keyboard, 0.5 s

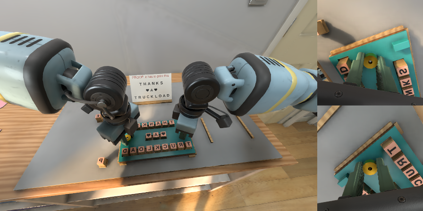R 87 357 205, 0 100 0, -36 0 -93, 23. L -103 356 183, 0 100 0, 46 1 89, 22. Base. Head 0 47. Camera 1222, 0 73 68, 100 0 0

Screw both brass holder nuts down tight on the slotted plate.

R> s1 e58 x23 L> a1 s1 k1 e58 x22
